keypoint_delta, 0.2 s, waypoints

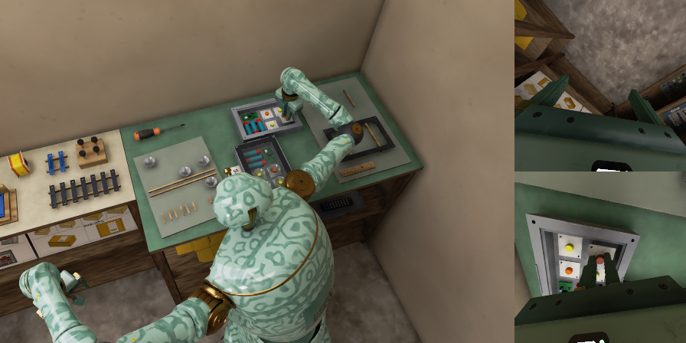R 181 1285 1079, -1 100 1, 68 1 -73, 15. L -495 1258 320, 1 100 0, -56 1 -83, 110. Base. Camera 2138, 4 85 53, 100 -5 0

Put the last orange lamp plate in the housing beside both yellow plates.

R499506500504499495496499504 L500500500 B500500500
